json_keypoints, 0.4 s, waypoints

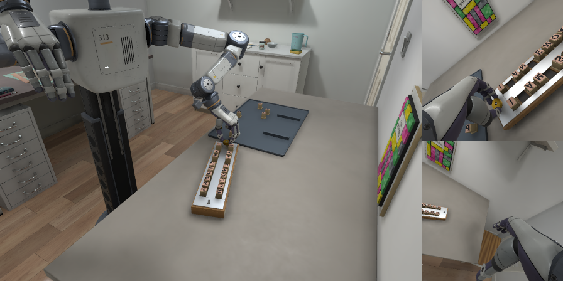R 469 -327 1262, 0 0 -100, 100 0 0, 96, tips 15 -12 123, 21 106 124, 4 106 125, -13 107 122, -28 104 102. L 474 213 913, 0 0 -100, -92 -40 0, 16, tips 18 -31 124, 23 -65 126, 5 -59 124, -10 -43 56, -22 -42 51. Base. Camera 1046 -487 1434, -59 63 -50, 73 69 1
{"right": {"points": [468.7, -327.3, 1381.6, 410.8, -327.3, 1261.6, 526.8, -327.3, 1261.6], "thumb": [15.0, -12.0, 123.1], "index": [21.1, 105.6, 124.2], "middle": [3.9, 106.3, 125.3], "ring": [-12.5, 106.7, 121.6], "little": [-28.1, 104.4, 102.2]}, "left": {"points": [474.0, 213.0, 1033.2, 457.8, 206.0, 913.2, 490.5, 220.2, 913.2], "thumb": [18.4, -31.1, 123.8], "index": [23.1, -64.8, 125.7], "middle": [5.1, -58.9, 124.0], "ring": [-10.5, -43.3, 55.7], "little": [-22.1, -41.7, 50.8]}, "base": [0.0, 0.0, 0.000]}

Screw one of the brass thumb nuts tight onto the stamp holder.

{"right": {"points": [469.3, -327.9, 1381.4, 411.3, -327.9, 1261.4, 527.3, -327.9, 1261.4]}, "left": {"points": [474.5, 212.1, 1033.2, 464.4, 209.0, 913.2, 484.7, 215.3, 913.2], "thumb": [14.3, -58.1, 112.8], "index": [21.2, -46.4, 118.6], "middle": [6.0, -50.2, 120.1], "ring": [-10.2, -42.9, 55.8], "little": [-21.6, -41.7, 50.7]}, "base": [0.0, -0.1, 0.000]}
